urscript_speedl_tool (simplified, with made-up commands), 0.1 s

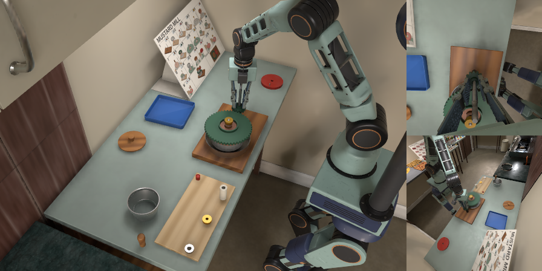R 138 938 1090, 0 100 1, 100 0 -5, 23. Base. Camera 1070, 0 72 70, 100 0 0

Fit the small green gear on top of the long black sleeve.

speedl(in_tool([0.000, 0.000, 0.000, 0.00, 0.00, 0.00]), a=5)
rq_move(193)
set_base([0.000, 0.000, 0.00])
